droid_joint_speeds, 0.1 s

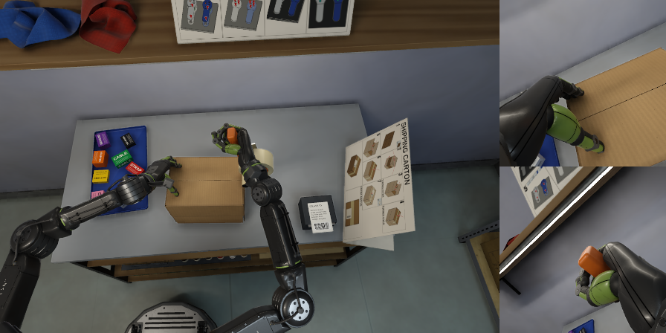R joints 77 67 -57 86 122 -21 40, 620 -303 460, 40 91 -10, 90 -37 23, 0, tips 18 45 116, 20 38 95, 5 37 67, -11 32 63, -20 30 68. L joints 85 -1 -76 70 49 -70 78, 590 -153 219, 4 -34 -94, -100 1 -5, 89, tips 18 5 125, 20 -97 127, 5 -101 125, -11 -105 121, -28 -102 103. Torso joints 456. Base. Camera 135 -388 1237, 44 -1 -90, -2 -100 1

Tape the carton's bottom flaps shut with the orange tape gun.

[0.28, -0.02, -0.39, 0.18, -0.50, 0.11, 0.34, 1.00, 0.000, 0.000, 0.000, 0.000, 0.000, 0.000, 0.000, 0.000, 0.000, 0.000, 0.000, 0.000, 0.000, 0.000, 0.000, -0.01, 0.00, -0.01, 0.00, -0.01, 0.01, 0.00, 0.04, 0.000, 0.000, 0.000, 0.000, 0.000, 0.000, 0.000, 0.000, 0.000, 0.000, 0.000, 0.000, 0.000, 0.000, 0.000, 0.006, 0.000, 0.000, 0.00]
